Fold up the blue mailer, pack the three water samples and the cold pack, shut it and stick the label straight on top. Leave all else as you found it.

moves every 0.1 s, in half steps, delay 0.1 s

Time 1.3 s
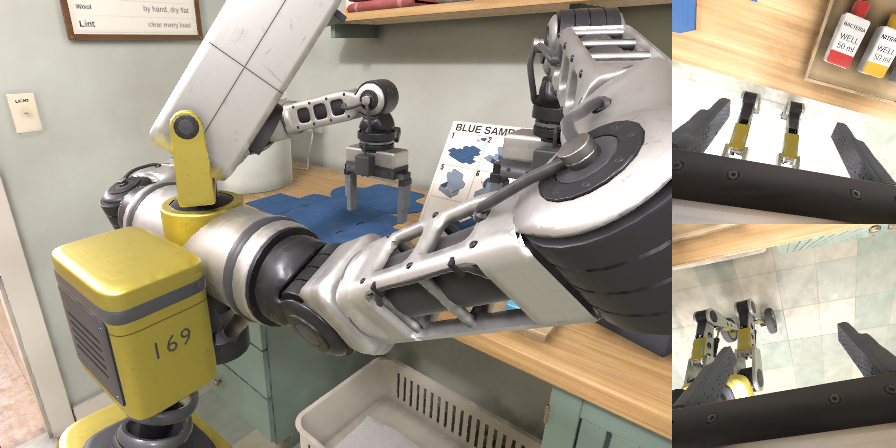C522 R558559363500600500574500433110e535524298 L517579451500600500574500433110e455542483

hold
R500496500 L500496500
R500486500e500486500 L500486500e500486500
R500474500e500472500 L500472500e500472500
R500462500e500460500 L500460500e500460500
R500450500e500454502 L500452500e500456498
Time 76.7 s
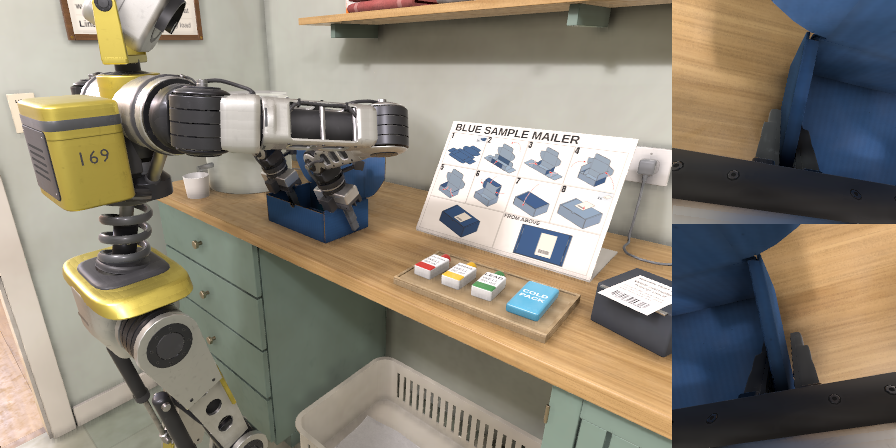C522 R507611517534590526569495428016e519537442 L467611559531590529569500428009e390529567

R506526496
R506530496
R506534496
R508534498
R508536498
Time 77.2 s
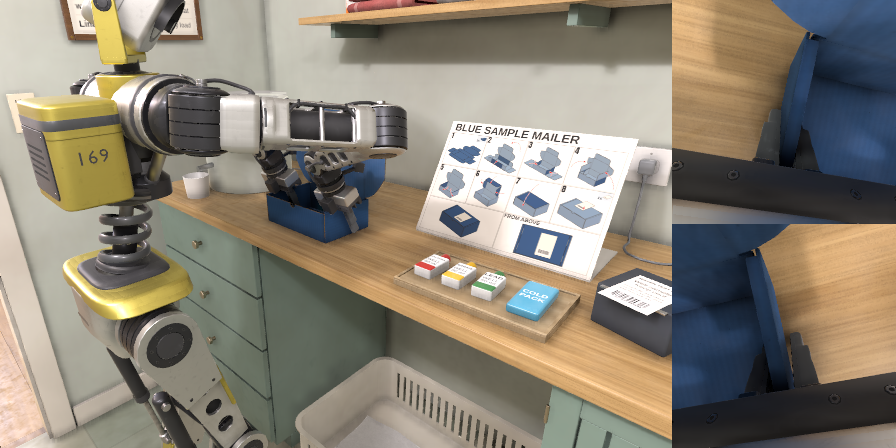C522 R507613517533591525569495427015e519538443 L467611559531590529569500428009e391529567

R508536498
R508536498
hold
hold
R508520500504500498519 L496516500500500502540
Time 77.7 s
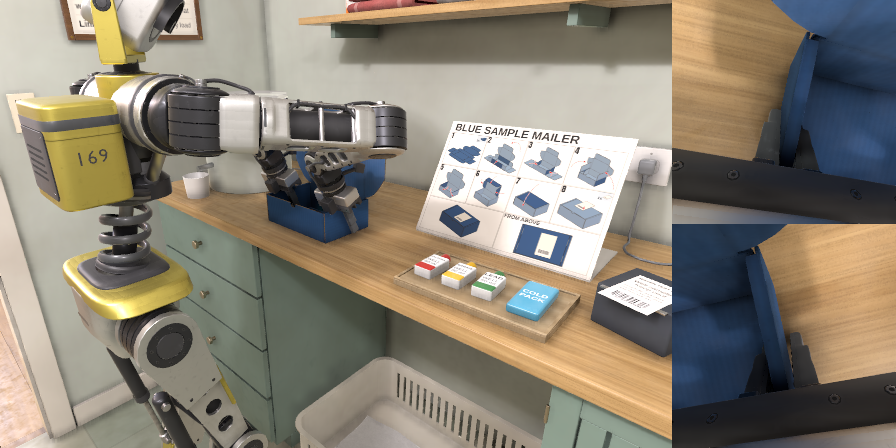C522 R507613517532591525569495428015e519538443 L467611559531590529569500428009e391530567

R506500502506500500500 L498508502500502502540
R504466504508500500500 L506500504502502500529
R502430504508500500500 L504498504
R500398502
R502390492496500504522 L500492500
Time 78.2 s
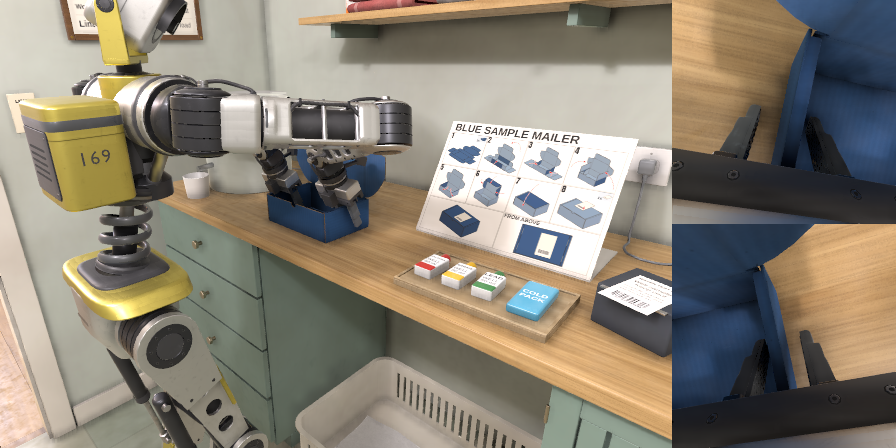C522 R507606517530591528569499427034e520534440 L467612560530591529569501427050e391530567

R506410460477502521500 L500454500
R510440423460500540500 L500412500
R526470398460500542500 L496392502498496500500
R546492391468500534500 L488396507494490500500
R566502396481500521500 L473416516490480501500
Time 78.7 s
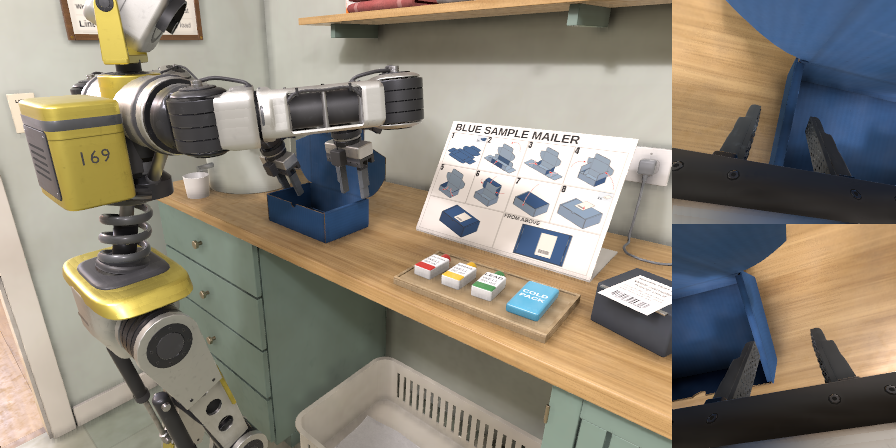C522 R510585503509599508569499427056e523524430 L467597560530591529569500428050e387522568

R577504404 L459442522486472503500
R581506405 L453466525484466503500
R581510407 L451480525484466503500e462486500
R581514409 L451488525482466503500e460492500
R581518411 L451490525482466503500
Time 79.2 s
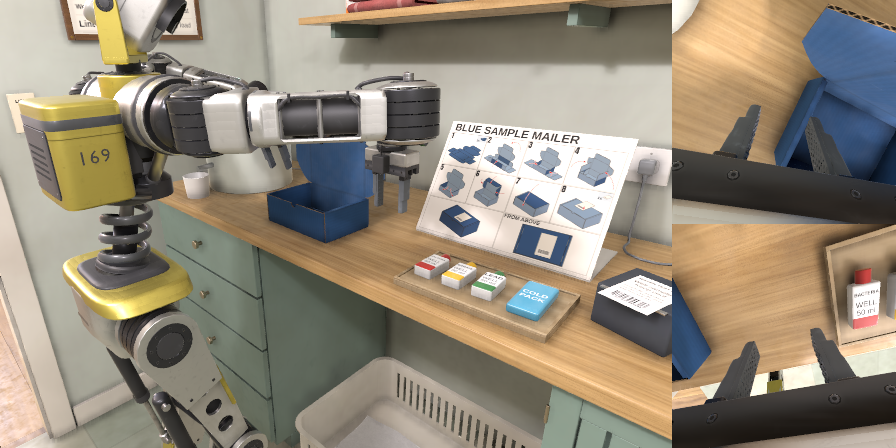C522 R530586477500600500569500428056e524525405 L457582565522594525585494448050e376515568

R581520411 L453490525484466501500
R575520416 L453490525484466501500
R547512445 L453490525484466503500
R517504481 L455490523484468503500
R502500502 L471494514490480501500
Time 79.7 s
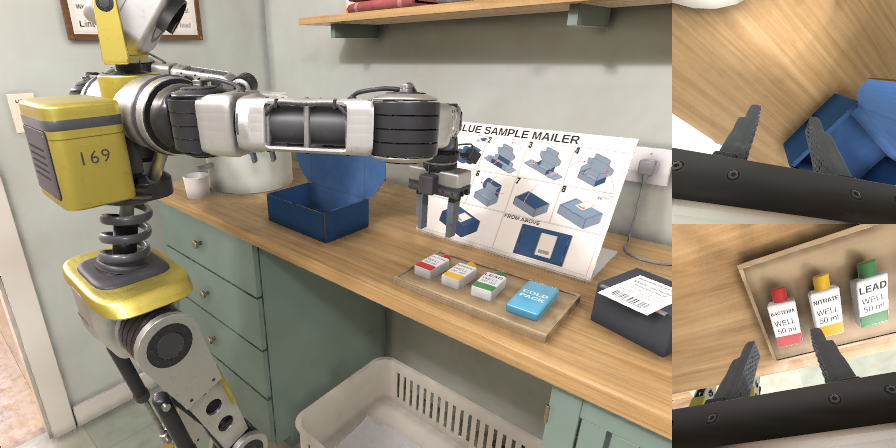C522 R548591456500600500569500427056e520528390 L444579572514598515597489478050e365515568

L488498507496492500500
L500500500
hold
hold
L500502500
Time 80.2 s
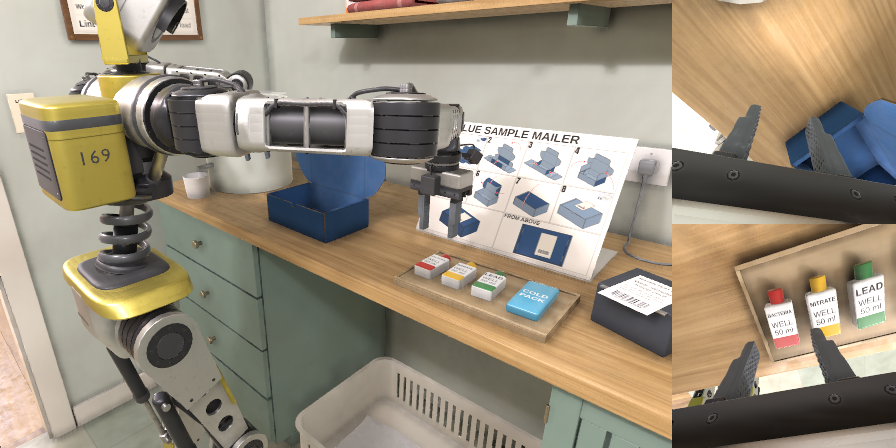C522 R549591456500600500569500427056e520528390 L440578574512599512599489488050e362516568

R498500500 L500502498
R498498498
Re500492502 L500500498
R500500500
hold
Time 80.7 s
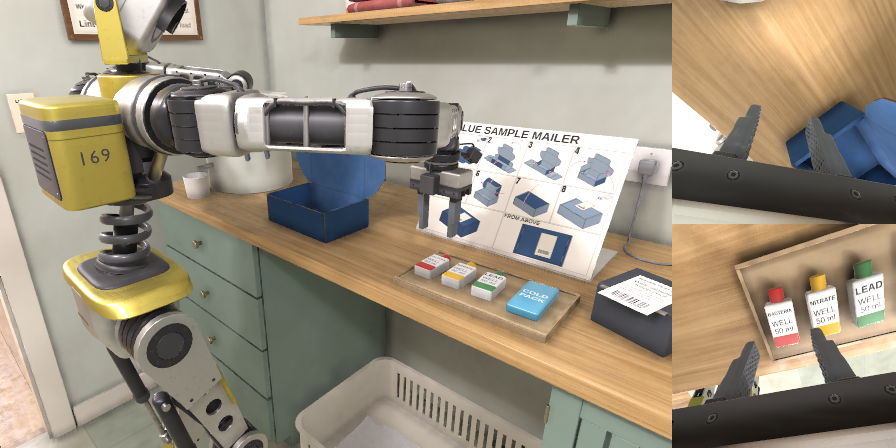C522 R548590456500600500569500427056e520527390 L440578573512599512599489488050e362516568

hold
R496534498
R494566496
R494580496
R496576498
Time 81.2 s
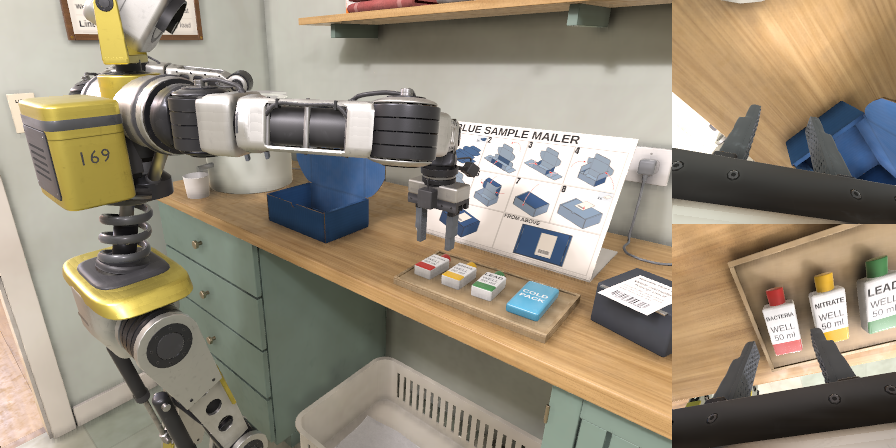C522 R547599455500600500569500427056e520529390 L440578573512599512599489488050e362516568

R496562498
R498546498500500500460e502504508
R500524500500500500460e502502508
R502508500500500500461e500498500
Re500500500
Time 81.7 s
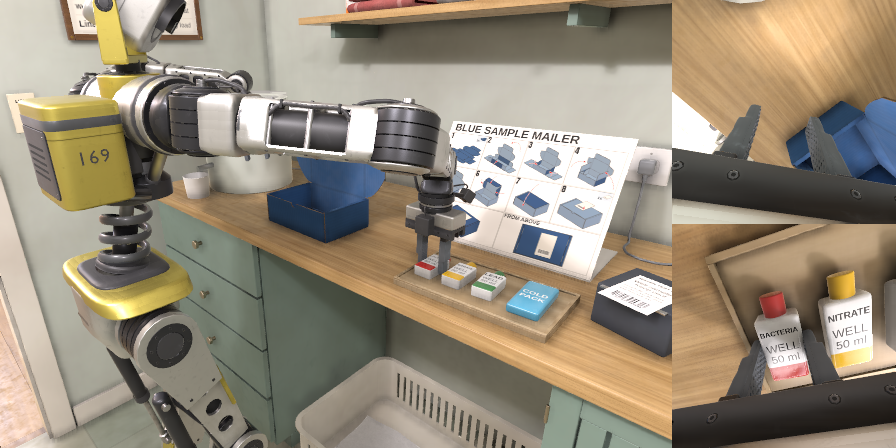C522 R547611455500600499569500427039e521532392 L440578573512599512599489488050e362516568

R500498500
R502454500
R498402504
R481380521
R462396542
